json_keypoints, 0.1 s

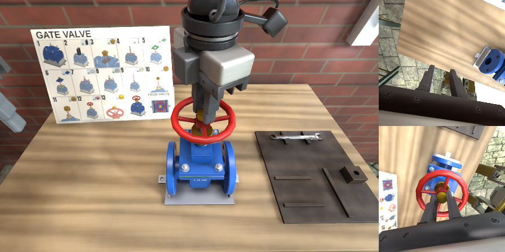R 344 -25 259, 0 0 -100, -86 -51 0, 21. L 300 284 274, 0 0 -100, 17 -99 0, 33. Base. Head 0 49. Camera 118 0 477, 66 0 -75, 0 -100 0
{"right": {"points": [343.8, -25.5, 379.5, 361.5, -14.7, 259.6, 326.4, -35.3, 259.4]}, "left": {"points": [299.3, 283.9, 394.0, 304.1, 258.3, 273.9, 295.1, 310.2, 274.1]}, "base": [0.0, 0.0, 0.000], "head": [0.000, 0.849]}

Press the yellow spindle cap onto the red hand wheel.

{"right": {"points": [344.0, -25.3, 369.5, 357.3, -17.1, 249.5, 330.7, -32.8, 249.5]}, "left": {"points": [299.6, 283.9, 393.8, 304.4, 258.3, 273.8, 295.3, 310.2, 273.9]}}
